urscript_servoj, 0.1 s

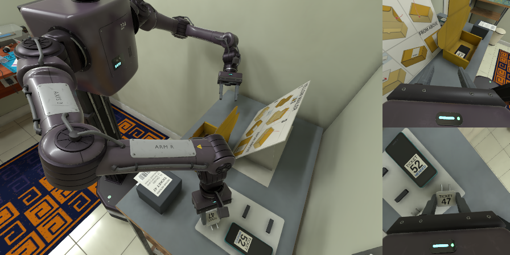R joints 85 44 -103 80 -72 -19 1, 578 -332 46, 17 -24 -96, -82 -58 0, 45. L joints 41 58 -41 89 -64 25 -148, 540 182 149, 16 -81 -56, -98 -20 0, 60. Torso joints 778. Base. Camera 541 -556 682, -16 67 -72, 96 28 5
servoj([1.4764, 0.7717, -1.7987, 1.3914, -1.2632, -0.3264, 0.0103]) # right
rq_move(151) # right
servoj([0.7076, 1.0181, -0.7186, 1.5508, -1.1146, 0.4384, -2.5807]) # left
rq_move(116) # left
set_torso([0.778])
set_base([0.000, 0.000, 0.0000])

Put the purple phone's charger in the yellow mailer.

servoj([1.5284, 0.8388, -1.7821, 1.5144, -1.3093, -0.3253, -0.0279]) # right
rq_move(184) # right
servoj([0.7067, 1.0191, -0.7178, 1.5529, -1.1141, 0.4378, -2.5796]) # left
set_base([0.000, 0.000, 0.0002])
